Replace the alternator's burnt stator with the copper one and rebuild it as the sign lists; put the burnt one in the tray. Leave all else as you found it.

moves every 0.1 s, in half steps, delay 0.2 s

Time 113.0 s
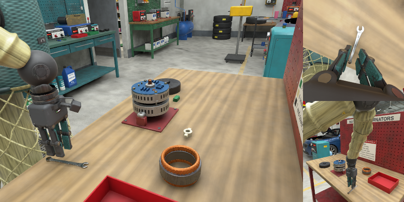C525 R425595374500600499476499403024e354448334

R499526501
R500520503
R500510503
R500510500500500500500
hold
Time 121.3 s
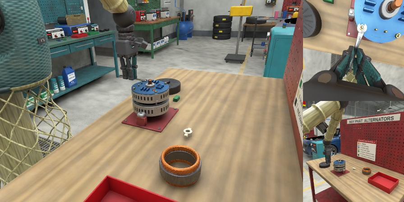C525 R469568462500600501451501413010e417429390

hold
hold
R504500501499510499500
R503500506499516499500
R493500507500514500500
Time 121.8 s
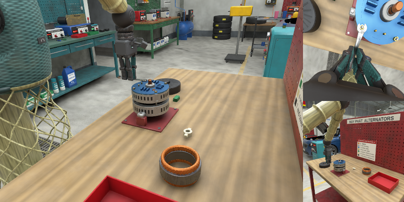C525 R468568461500600500456500410010e417430388

R479496507
R476486505
R480478500
R486478492499504501500e480488486
R484484479499508501500e476492479
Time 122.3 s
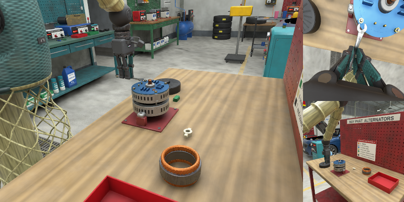C525 R465566463500600501449501414010e416426391

R478492457500516500500e466490470
R472496440500522500500e457488461
R471500438500520500500e460490461
R478504448499516499500e468494469
R488512469497510500500e488500486
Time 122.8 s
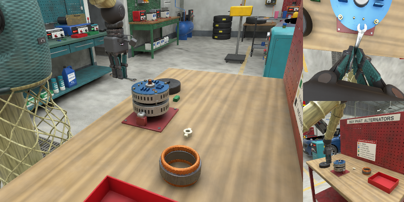C525 R458563451500600501437501422010e405423382

R496518487499504501500e503504500
Re507502504
R500504500
hold
hold
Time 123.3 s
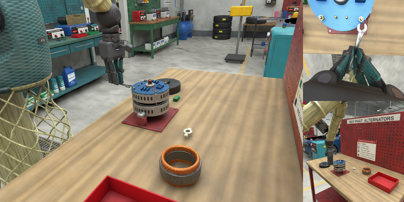C525 R457566447500600500434500425010e404423380

hold
hold
hold
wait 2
R508504500
R516508498500502500500
